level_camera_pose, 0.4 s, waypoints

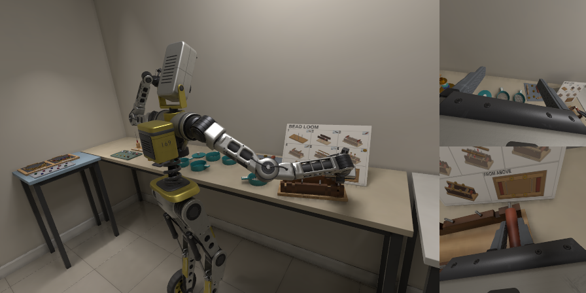R 486 511 939, 27 66 70, 93 0 -36, 23. L -286 67 1535, 72 43 55, 66 -18 -73, 110. Base. Camera 592, -3 31 95, 99 11 0
R621628485527566570593500464023 L429517634572543555566482427110 B500500500

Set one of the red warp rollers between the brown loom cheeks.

R621634485527566570593500464000
